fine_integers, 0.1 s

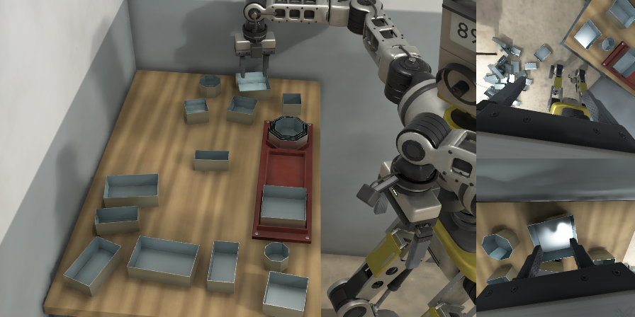R 283 -642 71, 0 0 -100, -99 14 0, 54. L 283 191 303, 0 0 -100, 0 -100 0, 110. Base. Camera 709 742 1065, -19 -71 -68, -97 26 1
28339,-64155,7126,-20540,23766,35,5361,28298,19131,30285,31412,-10,0,11000,0,0,0

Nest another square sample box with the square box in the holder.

28436,-64181,5126,-20644,23669,27,5361,28323,19087,30302,31417,-11,-8,11000,0,2,-1
